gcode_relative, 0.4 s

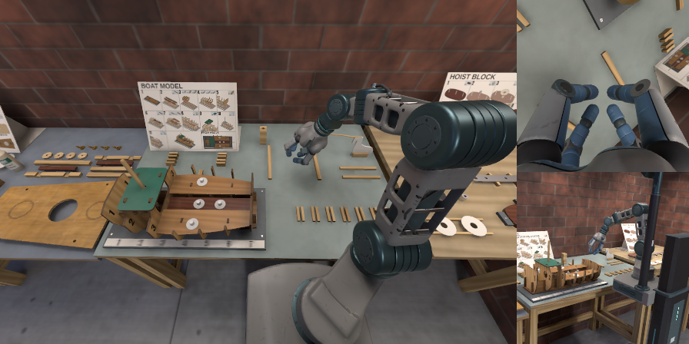R 548 25 106, 21 36 -91, 95 14 27, 26, tips 0 -23 158, 22 0 157, 0 22 157, -22 0 157. Base. Head 0 52. Camera 16 163 665, 62 0 -78, 0 -100 0

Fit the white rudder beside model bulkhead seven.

G91 G1 X28.0 Y-91.3 Z-8.1 A-10.6 B2.1 C7.4 S26.3
